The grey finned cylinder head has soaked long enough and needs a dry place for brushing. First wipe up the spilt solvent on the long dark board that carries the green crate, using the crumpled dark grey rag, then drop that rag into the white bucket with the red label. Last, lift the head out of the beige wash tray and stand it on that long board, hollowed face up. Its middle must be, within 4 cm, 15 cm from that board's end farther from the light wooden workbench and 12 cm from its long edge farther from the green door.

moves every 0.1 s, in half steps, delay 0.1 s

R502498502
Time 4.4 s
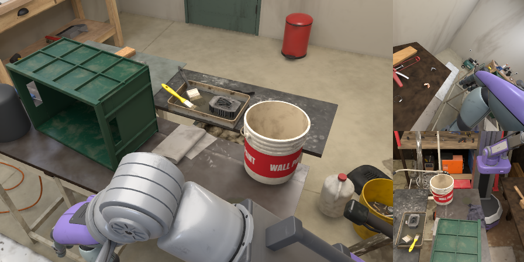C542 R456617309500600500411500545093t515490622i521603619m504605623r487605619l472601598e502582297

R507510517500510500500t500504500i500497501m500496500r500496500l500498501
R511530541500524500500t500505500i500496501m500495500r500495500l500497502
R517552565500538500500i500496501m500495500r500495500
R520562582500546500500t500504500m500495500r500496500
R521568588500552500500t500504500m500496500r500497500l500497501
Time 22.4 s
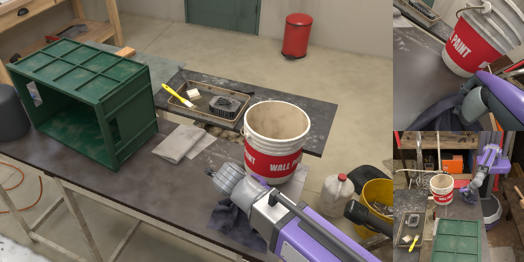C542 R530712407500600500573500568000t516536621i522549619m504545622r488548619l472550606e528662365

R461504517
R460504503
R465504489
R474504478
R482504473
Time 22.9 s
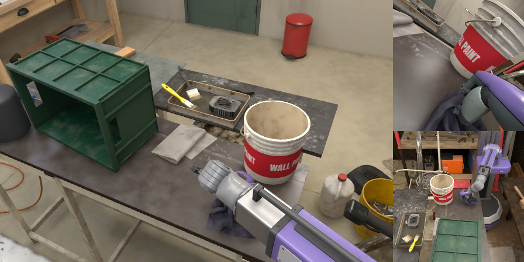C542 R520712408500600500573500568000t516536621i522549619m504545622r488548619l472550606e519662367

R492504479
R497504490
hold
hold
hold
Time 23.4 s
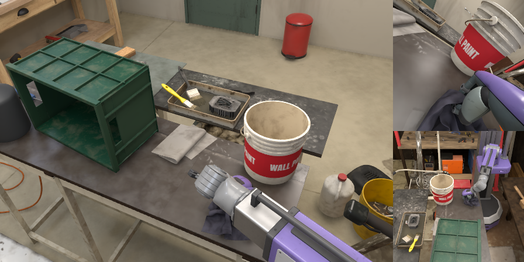C542 R519712405500600500573500568000t516536621i522549619m504545622r488548619l472550606e519662365

hold
R500470500500496500500
R500440500500494500500
R500412500500492500500
R500396500498490500500
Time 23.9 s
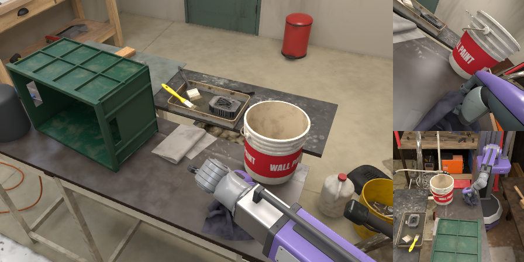C542 R519704405500600500571500570000t516536621i522549619m504545622r488548619l472550606e519657364

R500388502500488500500
R502388502500488500500
R502388500500488500500
R502386502500488500500
R500388502500488500500
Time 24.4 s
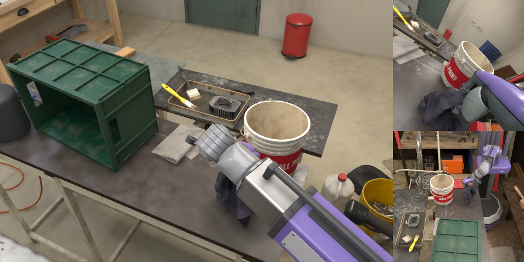C542 R519672405500600500562500578000t516536621i522549619m504545622r488548619l472550606e521629363

R500386502500488500500
R500386500500488500500
R502388502500488500500
R506388504500488500500
R509388511500488500500
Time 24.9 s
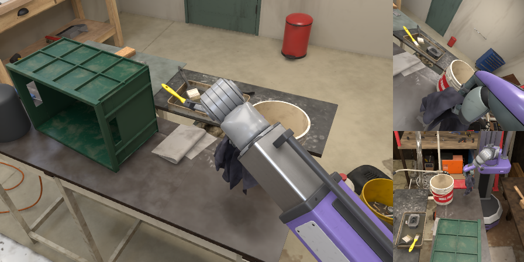C542 R519643405500600500554500584000t516536621i522549619m504545622r488548619l472550606e523605363

R518392523500490500500
R531400538500490500500
R546418556500492500500
R559440569500494500500
R566466579500496500500
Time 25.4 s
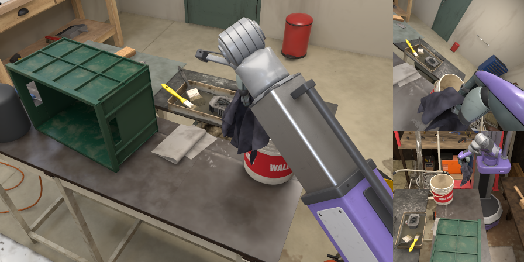C542 R528620416500600499547501589000t516536621i522549619m504545622r488548619l472550606e531584374

R570484583
R572496586
R574502586
R574504586
R570504581
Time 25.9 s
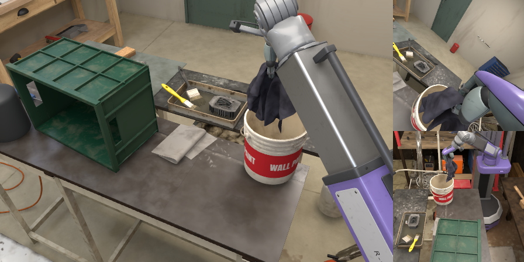C542 R547619439499600499546501589000t516536621i522549619m504545622r488548619l472550606e546582394

R559504569
R546504554
R526502530
R509500511
hold
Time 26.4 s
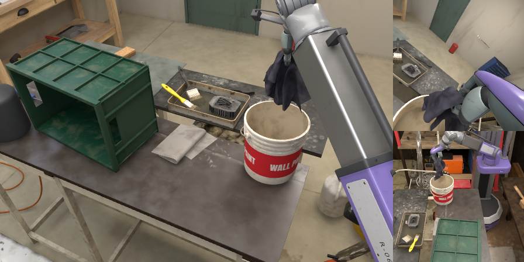C542 R557620451500600499546501589000t516536621i522549619m504545622r488548619l472550606e555582404

hold
hold
hold
R500498498
hold
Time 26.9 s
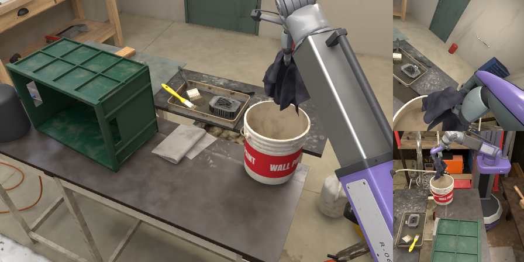C542 R557620450500600499546501589000t516536621i522549619m504545622r488548619l472550606e554583404

hold
R500498498
hold
hold
hold
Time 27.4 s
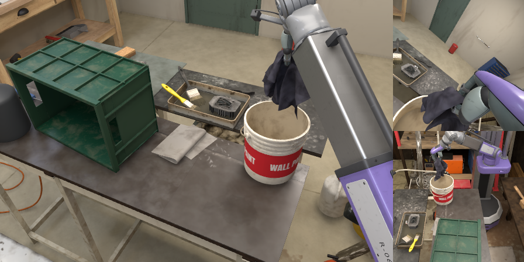C542 R557620450500600500546501589000t516536621i522549619m504545622r488548619l472550606e554582404

hold
hold
hold
hold
hold
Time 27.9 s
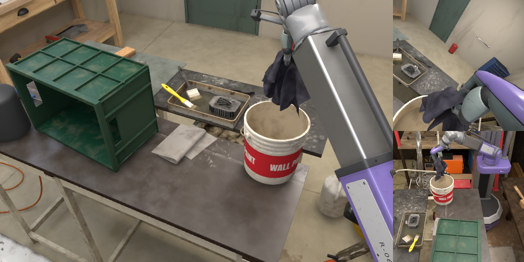C542 R557620450500600500546501589000t516536621i522549619m504545622r488548619l472550606e554582404

hold
hold
hold
hold
hold
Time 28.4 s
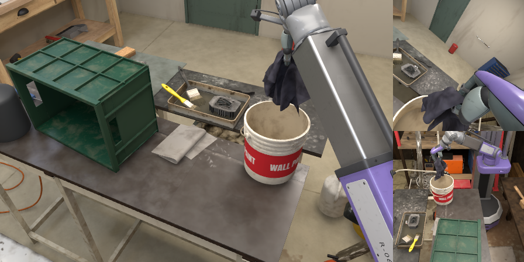C542 R557620450500600500546501589000t516536621i522549619m504545622r488548619l472550606e554582404

hold
hold
hold
hold
hold
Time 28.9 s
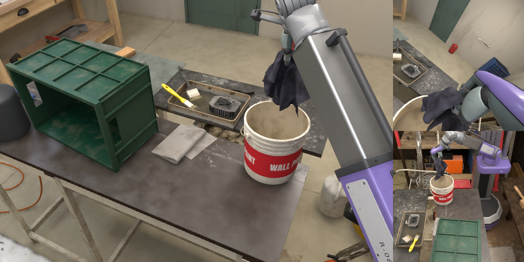C542 R557620450500600500546501589000t516536621i522549619m504545622r488548619l472550606e554582404

hold
hold
hold
hold
hold
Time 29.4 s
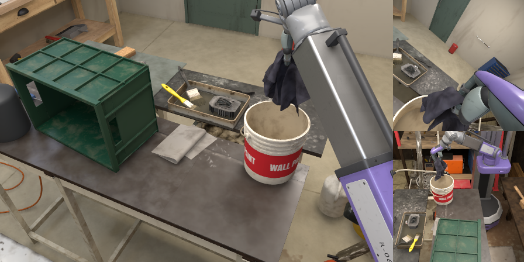C542 R557620450500600500546501589000t516536621i522549619m504545622r488548619l472550606e554582404

hold
hold
hold
hold
hold
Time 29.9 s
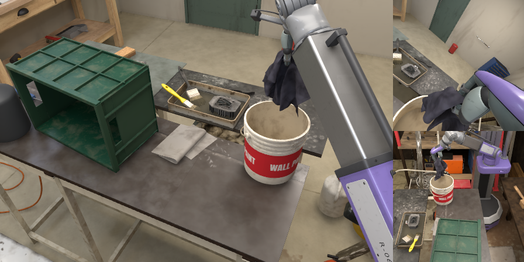C542 R557620450500600500546501589000t516536621i522549619m504545622r488548619l472550606e554582404

hold
hold
hold
R496530500500498500500
R490562503
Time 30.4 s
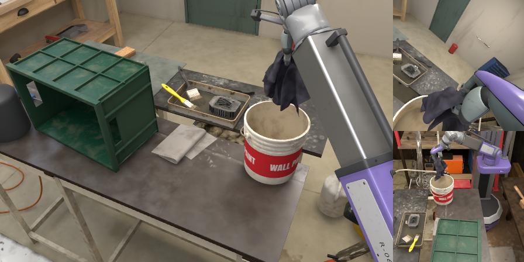C542 R556620450500600500546501589000t516536621i522549619m504545622r488548619l472550606e554582404

R486588505
R483602507
R486608503
R486606497
R487602489502500500500
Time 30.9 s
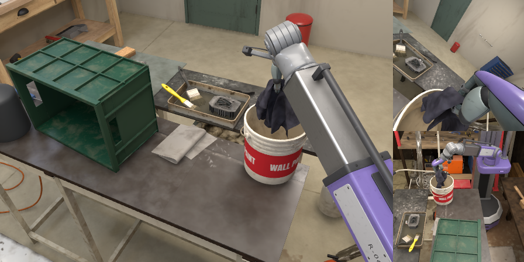C542 R552648452500600499545501589000t516536621i522549619m504545622r488548619l472550606e551608404

R487598481
R488598475
R490592475
R492580477
R493564481
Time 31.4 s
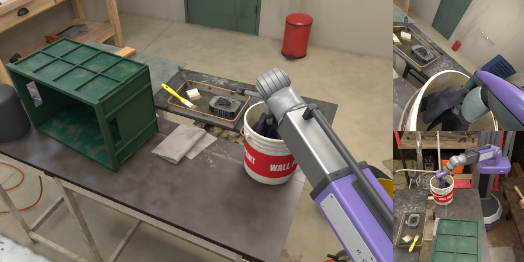C542 R549671447500600500545500589000t516536621i522549619m504545622r488548619l472550606e550626398

R497536490
R498512496
hold
hold
hold
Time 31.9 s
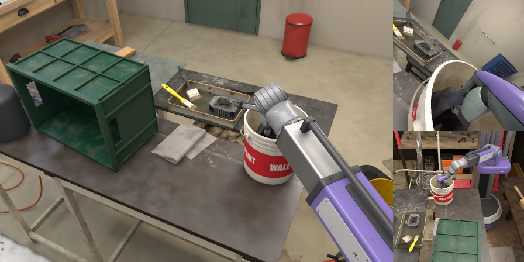C542 R549678445500600500545500589000t516536621i522549619m504545622r488548619l472550606e549634396

hold
hold
hold
Rt503526487i497484492m501493496
Rt502518494i499501500m500500499r500502501
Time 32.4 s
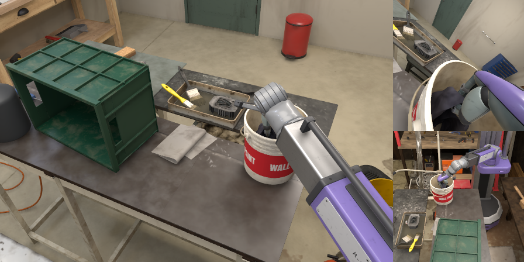C542 R549678445500600500545500589000t516536621i522549619m504545622r488548619l472550606e549634396

Rt499487506i501530504m498527505r497518504l497506501
Rt497451501i501557496m498556500r496548501l490527501
Rt498431489i501574477m500575483r497569487l492553490
Rt499447483i498547479m502560476r501558480l498561473
Rt500472483m502530481r503532482l505544471
